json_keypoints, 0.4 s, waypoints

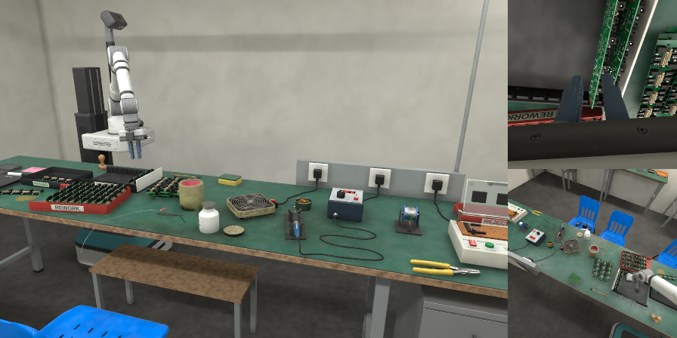R 489 -452 132, 11 -8 -99, 96 27 9, 20. Base. Camera 1507 -1795 569, -30 91 -30, 95 32 0
{"arm": {"points": [475.3, -442.2, 250.6, 469.8, -457.9, 130.1, 508.3, -446.9, 133.6]}, "base": [0.0, 0.0, 0.000]}

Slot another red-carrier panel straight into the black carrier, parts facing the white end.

{"arm": {"points": [406.8, -516.6, 250.6, 431.7, -547.7, 135.6, 461.0, -520.7, 141.7]}}
